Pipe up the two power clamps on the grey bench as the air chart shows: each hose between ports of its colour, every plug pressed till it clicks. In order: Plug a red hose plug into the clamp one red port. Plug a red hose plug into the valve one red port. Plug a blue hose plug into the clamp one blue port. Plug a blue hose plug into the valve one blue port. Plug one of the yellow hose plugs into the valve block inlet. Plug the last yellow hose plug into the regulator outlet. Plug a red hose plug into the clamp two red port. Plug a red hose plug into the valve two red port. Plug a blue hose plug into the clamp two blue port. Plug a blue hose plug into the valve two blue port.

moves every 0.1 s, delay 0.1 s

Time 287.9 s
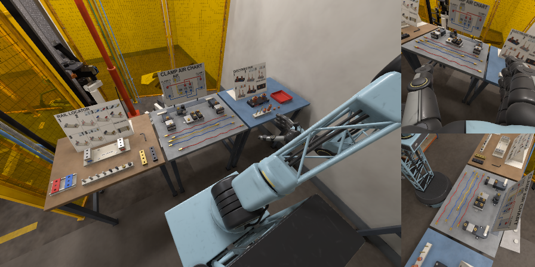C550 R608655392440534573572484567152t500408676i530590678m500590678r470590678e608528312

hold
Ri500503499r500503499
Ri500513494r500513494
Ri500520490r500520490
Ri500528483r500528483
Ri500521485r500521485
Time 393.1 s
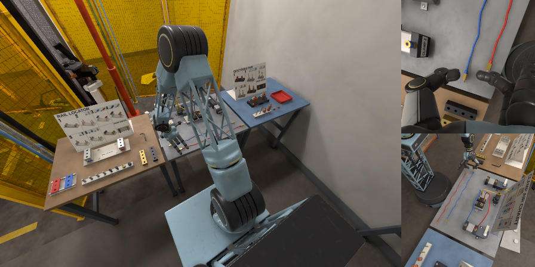C550 R457707407511596524558514420032t500472658i530623659m500527660r470625657e493536363

R521513484485508506500
R515513488485508506500
R511514493485509506500
R507512498487508505500
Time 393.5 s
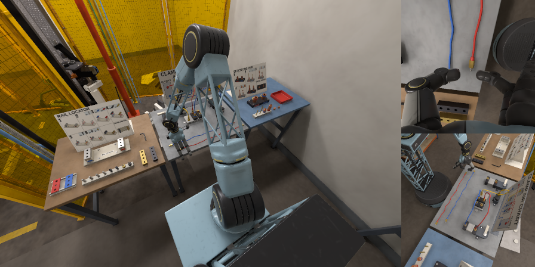C550 R463711401505600506548503412032t500472658i530623659m500527660r470625657e505539371

R503507500
R501503500497501501500
hold
hold
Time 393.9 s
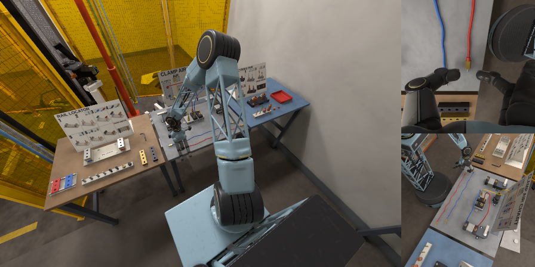C550 R464714401502600497543496410032t500472658i530623659m500527660r470625657e516545378

hold
R501515500
R501529499
R501530500
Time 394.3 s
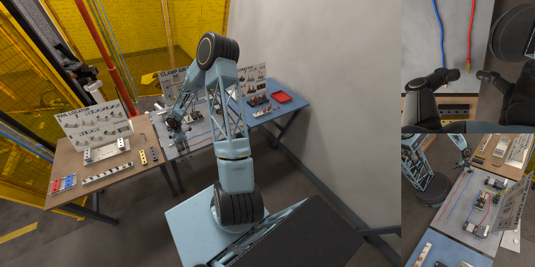C550 R464720401502600496544496410032t500472658i530622659m500527660r470625657e514550381

R501519500
R501512499
R500510499
hold
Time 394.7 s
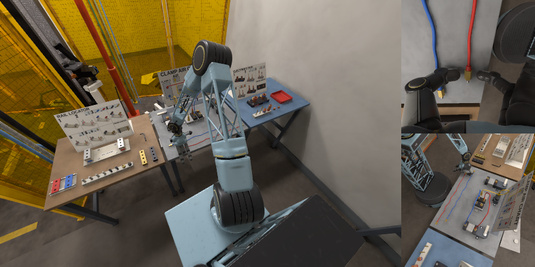C550 R464727401501600496544496410032t500472658i530622659m500527660r470625657e511553384

hold
hold
R500500500
Rt500501500i500502498m500498500
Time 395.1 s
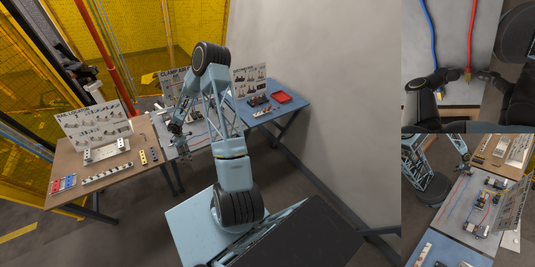C550 R465727401502600496544496410032t500472658i530623659m500527660r470625657e511554384

Rt500505500m500495500
hold
Rm500495500
Rt500503500m500495500
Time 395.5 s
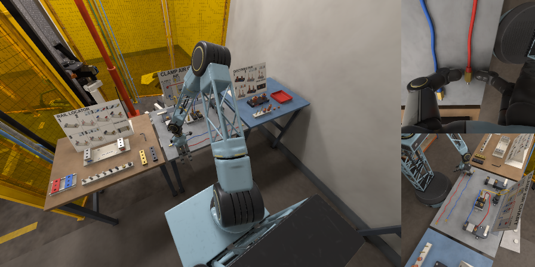C550 R465727401502600496544496410023t500476658i530622660m500522660r470625657e511554384

Rt500503500m500495500
Rt500503500m500495500
Rt500504500m500495500
Rt500504500m500495500
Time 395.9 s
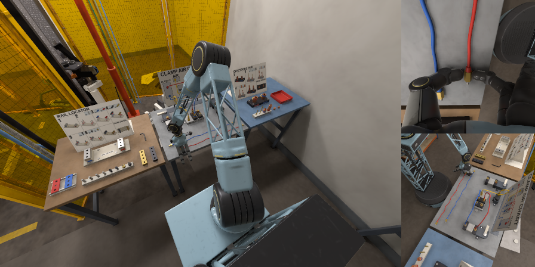C550 R465727401502600496544496410014t500479658i530622660m500516660r470625657e511554384

Rt500504500m500495500
Rt500502498m500495497r500499501
Ri500501499r500496503
R500499500t500503498m500494497r500496504
R500493500i500499500r500496504
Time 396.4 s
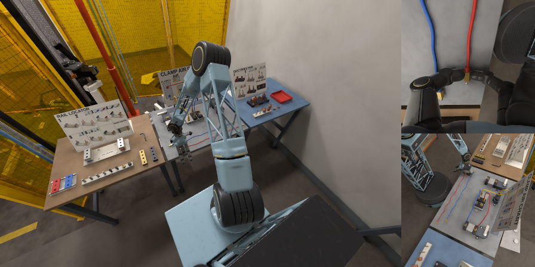C550 R465727401502600496544496410009t500481657i530621661m500513659r470622659e511554384

R500487500t500503499r500496503
R501483500t500504498i500501499m500495498r500499501
R501484499i500503498m500494497
R500489500t500505498m500493497r500503498
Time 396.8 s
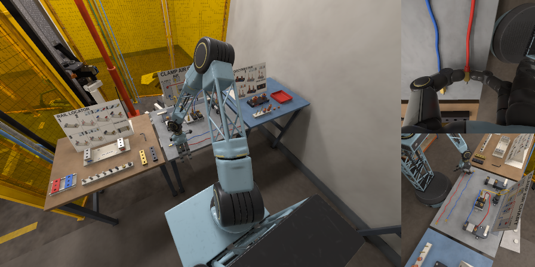C550 R465721401501600497544496410008t500481658i530617664m500513660r470618663e514550381

Ri500502498m500492496
Rt500506498m500491496r500499501
Rt500506497i500498501m500490495
Rt500507496i500496503m500489494
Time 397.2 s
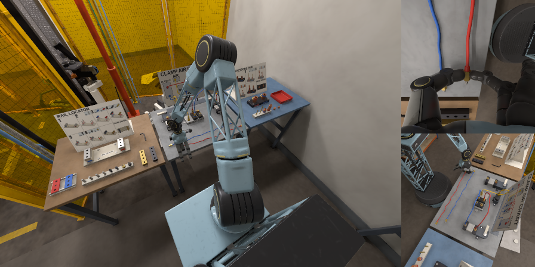C550 R465720401502600496544496410008t500482658i530618663m500513660r470619662e515549381

R499495501504497499500t500508496i500494504m500488493r500499501
R498488503509492496500
R496481504513489494500i500496503m500487493r500498501
R494480507514488493500t500509496i500497502m500486492e459476467
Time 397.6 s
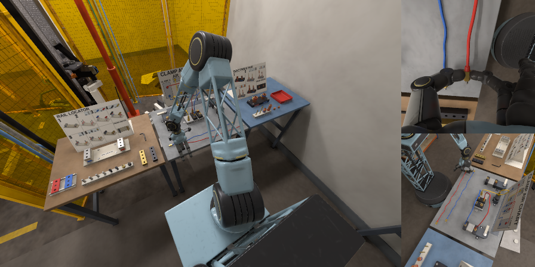C550 R464716402506600508552504415007t500482658i530612667m500513660r470617664e505542373

R493480511514488493500e465481470
R492481513514488493500t500510495i500497502m500484491r500495503e466485471
R490482516515487493500m500483490r500493505e466488472
R488483518515487494500t500510494i500498501r500493505e468492475
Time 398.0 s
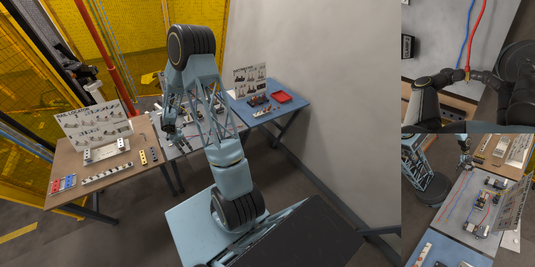C550 R461708408511595529568514428007t500482658i530609669m500513661r470612667e491536362

R487484521514488494500t500511494i500498501m500482489r500495503e472495480
R486485524514488494500
R485487526515487494500t500512493i500498501m500480487r500497502
R484489528515487495500
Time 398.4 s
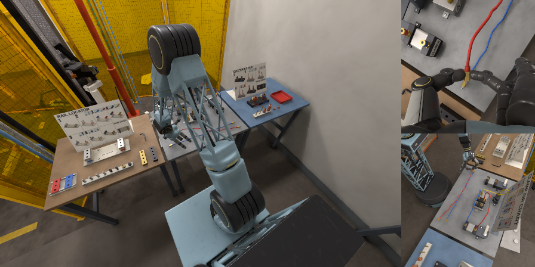C550 R456702417512588547580520443007t500483658i530607670m500513661r470607670e484535356

R482490530515487495500i500498502m500479486r500497502
R482491532515487496500
R481492533515487496500t500513492i500497502m500478485r500497501
R482494533515487496500t500514492i500498501m500477485r500498501
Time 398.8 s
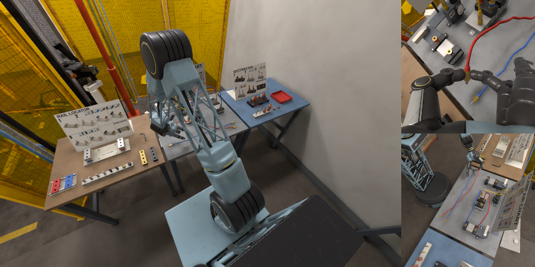C550 R449698431506576565590524464007t500482658i530605671m500513661r470604672e478538356

R483496533516486497500
R484498533516486498500t500515491i500498501m500476484r500498501
R485499532516487498500
R485499531516487498500t500515490i500497501m500475482r500497501
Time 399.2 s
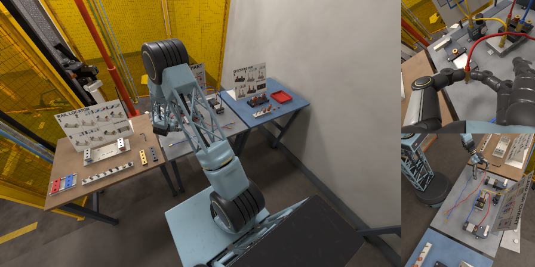C550 R440696447494558582597524490007t500483658i530602673m500513661r470601673e474548363

R487501529516487497500
R489501528516487498500t500516490i500497501m500474481r500498501
R490502526516487498500
R492503525516487498500t500517489i500498501m500472480r500498501
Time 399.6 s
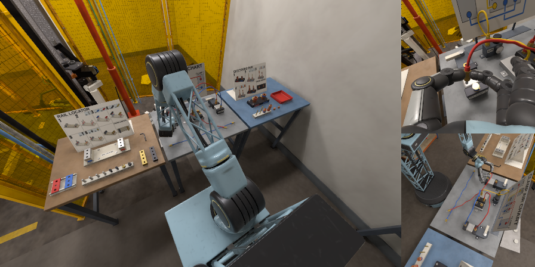C550 R435696459480539590597520513007t500483658i530599674m500513661r470599674e472559371

R493504522516487499500
R494504521516487499500t500518488i500497501m500471478r500497501
R496504519516487498500
R497505517516487498500
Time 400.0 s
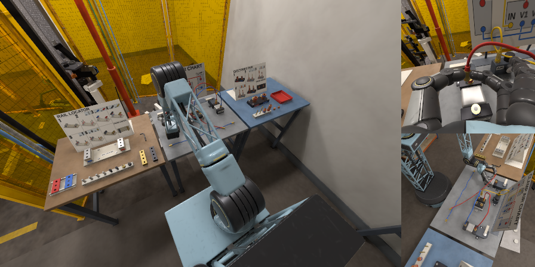C550 R432698468464520591593512534006t500483658i530596675m500512661r470596675e471572378

R499505515516487499500i500499501r500499501
R500506514516487499500
R500505510513490499500e496532510
hold
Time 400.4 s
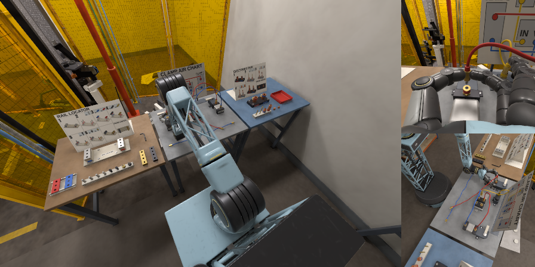C550 R431699474449502586586501551006t500483658i530595676m500512661r470595676e470586384

hold
R501499500501500500500
hold
hold
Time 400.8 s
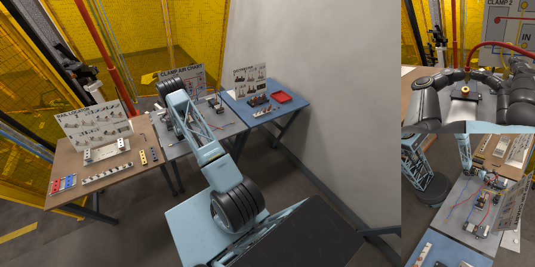C550 R431699474448500585585499552006t500483658i530595676m500512661r470595676e470587384

hold
hold
hold
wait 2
R500506500
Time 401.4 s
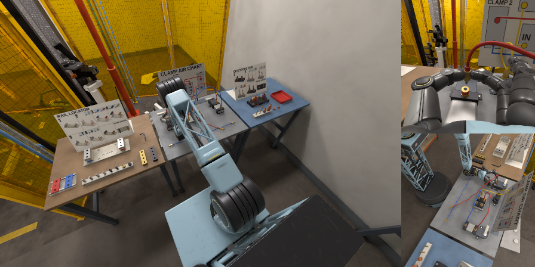C550 R431699474448500586586499552006t500483658i530595676m500512661r470595676e470587384

R499512500500500501500
R499513500
R499509500
R499506500
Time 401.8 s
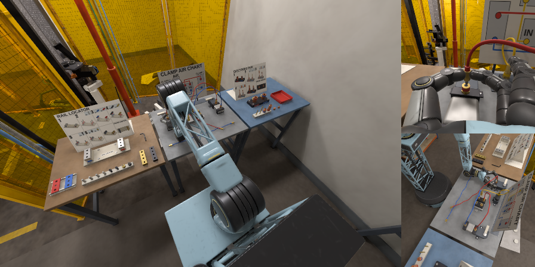C550 R431703474448500586586500552006t500483658i530595676m500512661r470595676e470591385

R500506501
R500507501
R500507501
R500508501
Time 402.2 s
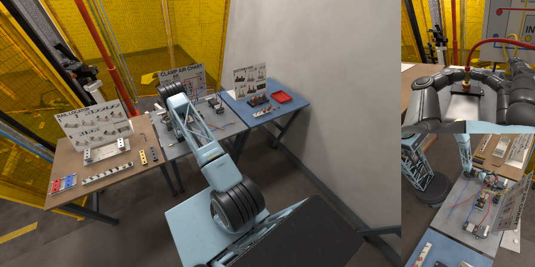C550 R430706474448500586586500552006t500483658i530595676m500512661r470595676e469594386

R500509500
R500510500
R500511501
R500509501
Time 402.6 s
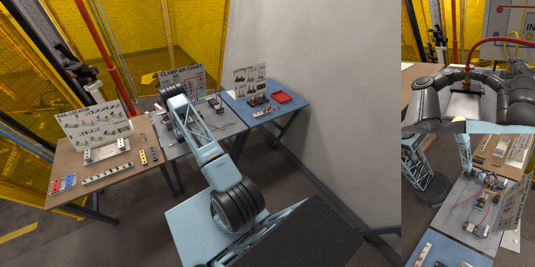C550 R430707474448499586586500552006t500483658i530595676m500512661r470595676e469596387

hold
hold
R501503501
R501500501
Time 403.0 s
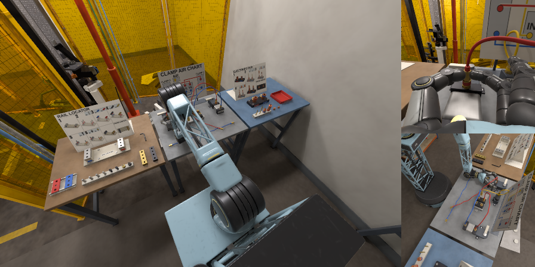C550 R430708475448499585585500552006t500483658i530595676m500512660r470595676e469596387

R501499501
hold
R501499501
hold
Rt500514491m500478485
R501500501t500505498m500492496
Rt500499500m500500501
Rm500501500
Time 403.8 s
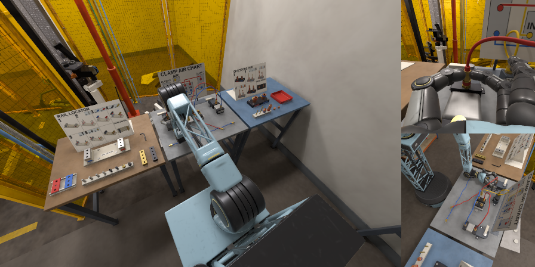C550 R430708474448500585585500552006t500483658i530595676m500512661r470595676e470595387

Rt500499500
Rt500499500m500502500
Rt500497500m500504500
Rt500493500i500510495m500509500r500510495
R501500499t500489501i500517491m500510500r500517491
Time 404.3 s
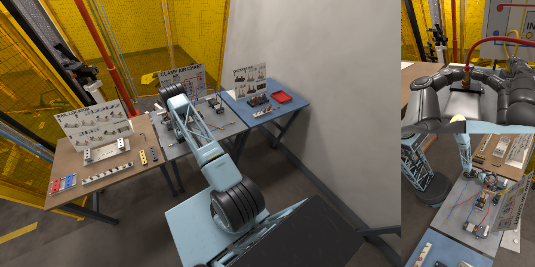C550 R430708474448500586586500552011t500480658i530595676m500514661r470595676e470595387

R506498490t500489500i500517490m500510500r500517490
R510496479t500495499i500516489r500516489e497492496
R505496465t500499499i500513490m500503499r500513490e492492493
R497499453t500501500i500510492r500510492e487494490
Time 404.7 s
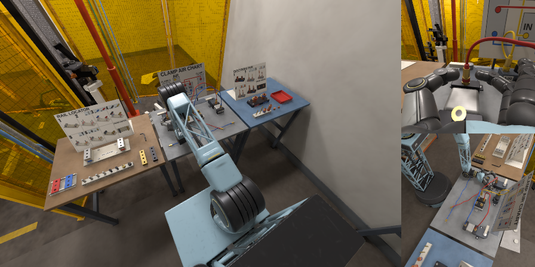C550 R433707470448500586586500552032t500470658i530614666m500526661r470614666e469593386

R492501447i500506495r500506495
R494500448500499499500
R512496457497496494500
R532492467494493489500i500501499e504467491
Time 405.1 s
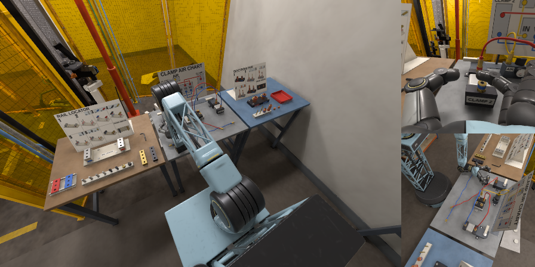C550 R432706446447502585585499553032t500471658i530624658m500526660r470624658e464587381

R544488475492491487500e511459491
R547487480491491485500e516457491
R549487486490491485500e520456490
R551487490490492485500
